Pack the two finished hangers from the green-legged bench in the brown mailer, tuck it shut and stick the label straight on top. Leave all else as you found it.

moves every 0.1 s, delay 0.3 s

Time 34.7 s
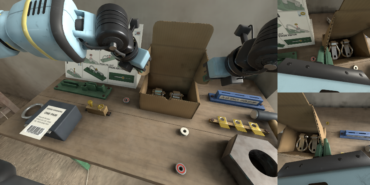C544 R558566330502579561600496502002e618531249 L501564345528580553586503449002e408524304 E514544

R491506499507514501500e487498512 L507503495507486495500
R494509497510508499500 L503506494511492495500
R497512495513503497500 L501508494514497495500
R499514494515500495500 L499510494516500495500
R500513495513499495500 L499509495513502496500e498507501
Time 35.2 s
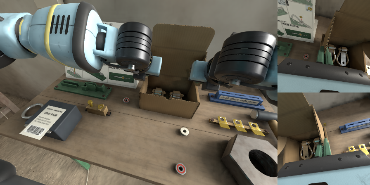C544 R552568330519572567596501472002e611530256 L505566342516573567597500476002e419522306 E514544

R501510497508499497500 L499506496509502498500
R501506498504499498500 L500502497505501499500
R501504498 L501500498502501499500
hold
hold
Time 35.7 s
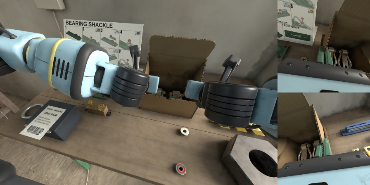C544 R552573327522554581596502473002e612536256 L504571339520554582597500477002e419526307 E514544

R500503500500500499540
R500502499500500499540
R501501500500500500540
R501500500500500500532
L500499499
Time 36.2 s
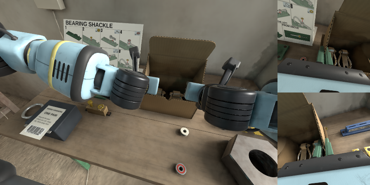C544 R552574327522553582596501473018e612536256 L504571339520554582597499476002e419527307 E514544

hold
R500498498
R500494490
R500488481
R500479471499499500500e507484491
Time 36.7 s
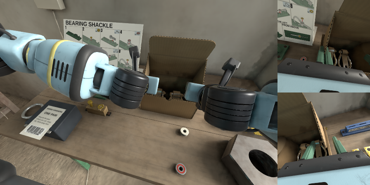C544 R552574327522553582596501473057e612537256 L504571339520554582597500476002e419526307 E514544

R502472466498497499500e512478484
R506466476496491496500
R511463491494485494500
R515459501493480493500
R516456505492477492500
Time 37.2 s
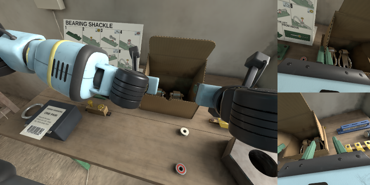C544 R552563314520554582597499477057e616531252 L504571339520554582597500476002e419527307 E514544

R516454506491476491500e514484470
R515455506491476491500e507484479
R511460511492475492500e500486491
R506467517492475492500e493490506
R499476526492475491500e484491522
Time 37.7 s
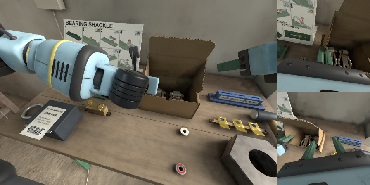C544 R561540315497565576597484518057e626522234 L504571339520554582597500476002e419527307 E514544

R492484533491476491500
R488490536492476491500
R487492537493477491500
R484495534493479492500
R480498530493480492500
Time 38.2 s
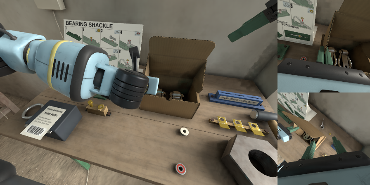C544 R561526329476579556575478563057e619515241 L504571339520554581597500476002e419527307 E514544

R471503524494480493500
R459510516494482493500
R456516508495485494500
R458519500496488495500
R470520492498492497500
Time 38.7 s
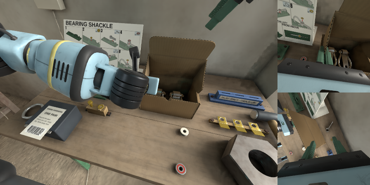C544 R548526345469589533540481589057e595511261 L504571339520554581597500476002e419527307 E514544

R484519484499497499500
R495519480499500500500
R496520479499500500500
R496524482498500500500
R497528487e515509496
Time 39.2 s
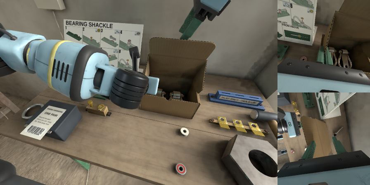C544 R531536341471593523524484596057e584513268 L504571339520554582597500476002e419527307 E514544

R499529493498500501500e511512499
R500528499496500501500e504515503
R502527505493500501500e495513507
R502525509488500502500
R502520509487500503500
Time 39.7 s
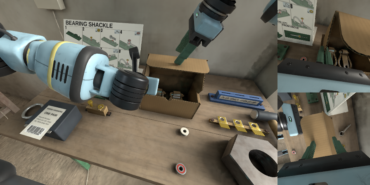C544 R530549335470593520525487596056e593519266 L504571339520553582597500476002e419527308 E514544

R502514508489500503500
R502509506494500502500
R502504503498500500500
R501502501
hold
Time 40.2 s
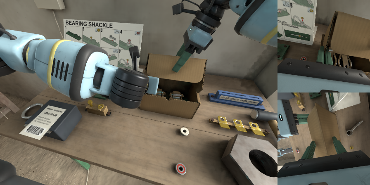C544 R531558338465594502524507597057e586525271 L504571339520555581597500476002e419526307 E514544

hold
R501501501501500500490 L501498499502500499528
hold
hold
L499501500
hold
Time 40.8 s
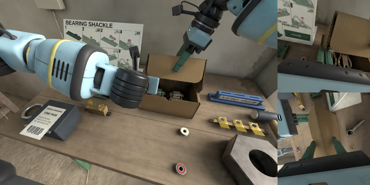C544 R531559339465594501524508597049e585525271 L504571339520554582597499476009e419526307 E514544

hold
L499497495
L497492487
L491485480499501498500
L483480475498501494500e477488492
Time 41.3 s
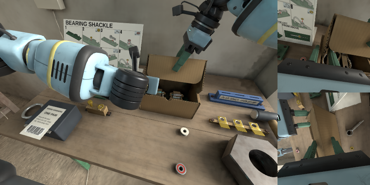C544 R531559339465594501524508597048e585525271 L504570339520553582597499476030e419526307 E514544

R500502499501500499500 L473481482496501489500e459495487
R500504496505501499500 L466486496493502483500e435511480
R499507494509501498500 L459491506491503479500e422523469
R498510492511500496500 L456491509491503477500e422523456
R498512491513500496500 L456491509490503476500
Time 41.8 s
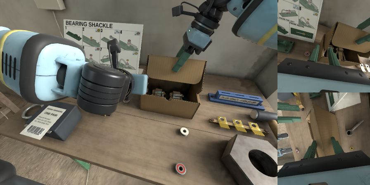C544 R531559339466594503524506597048e585526271 L495562329529554579596486474030e408523304 E514544

R498513490515500496500 L455490508490503476500
R498514491515500496500 L458489509491503478500
R499515492515500496500 L464491508493502481500
R499515493515500496500 L475494506495501487500
R499515494514500496500 L489497503498501494500
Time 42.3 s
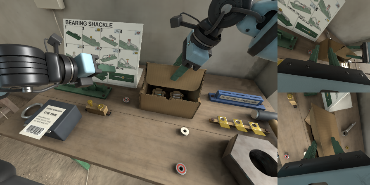C544 R530564334472592527524480595048e597526265 L471556334556548568578442476030e369535280 E514544

R499513496512500497500 L498499501
R500511497508500498500
R500507499505500499500
R500504500
hold
